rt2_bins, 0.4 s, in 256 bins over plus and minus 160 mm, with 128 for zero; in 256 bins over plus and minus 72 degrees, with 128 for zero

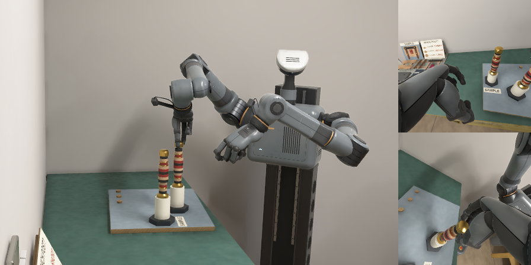R 520 -257 269, 0 0 -100, -95 -31 0, 35, tips 16 21 124, 26 73 124, 6 72 125, -13 41 67. L 634 -22 258, -28 -33 -90, -89 44 11, 25, tips 18 -18 108, 26 -74 109, 6 -44 75, -13 -40 66. Camera 2174 549 648, -90 -40 -18, -41 91 4

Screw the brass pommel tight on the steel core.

0 128 128 128 128 128 132 162 128 128 128 128 128 128 128 128 128 128 128 128 128 128 128 128 128 128 189 128 128 128 128 128 128 128 128 128 128 128 128
